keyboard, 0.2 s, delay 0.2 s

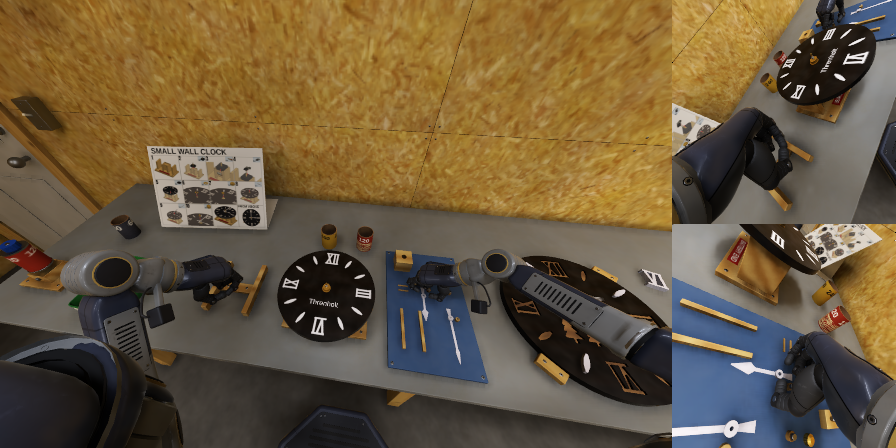R 261 620 329, -2 100 1, -89 -2 46, 13, tips 17 27 106, 17 67 108, 6 43 74, -10 40 66, -21 39 60. L -256 489 257, 0 100 0, -68 0 -73, 0, tips 17 -40 105, 19 -51 108, 7 -44 68, -10 -41 60, -22 -40 55. Base. Camera 633, 0 70 71, 100 0 0

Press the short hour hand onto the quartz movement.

R> a1
